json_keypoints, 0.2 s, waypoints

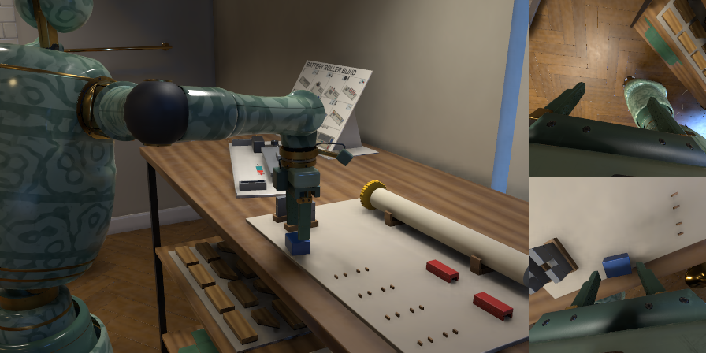R 237 -562 58, 0 0 -100, -65 -76 0, 64. L 361 382 128, 0 0 -100, 0 -100 0, 110. Base. Camera -546 -1059 442, 77 56 -30, 59 -81 -1
{"right": {"points": [236.9, -561.6, 177.7, 264.4, -529.6, 57.8, 209.8, -593.5, 57.7]}, "left": {"points": [360.7, 381.5, 248.3, 360.6, 316.5, 128.3, 360.7, 446.5, 128.4]}, "base": [0.0, 0.0, 0.000]}

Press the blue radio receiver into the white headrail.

{"right": {"points": [237.2, -561.6, 158.4, 264.7, -529.7, 38.4, 210.1, -593.6, 38.3]}, "left": {"points": [361.1, 381.3, 248.2, 361.0, 316.4, 128.2, 361.0, 446.4, 128.3]}}
